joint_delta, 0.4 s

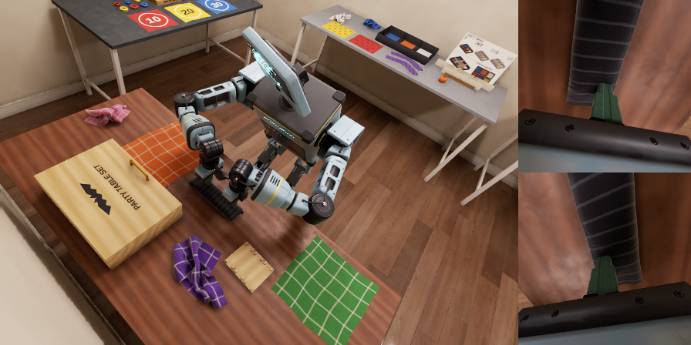R joints 119 22 -79 96 85 -99 -17, 524 -73 35, 0 -1 -100, 100 -1 0, 0. L joints 116 23 -76 96 82 -101 -18, 524 75 35, 1 0 -100, -100 0 -1, 0. Torso joints 274. Base. Camera 1048 412 1005, -58 -29 -76, -63 75 19

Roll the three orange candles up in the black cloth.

R496506501526503497520500 L495507501527502497521501
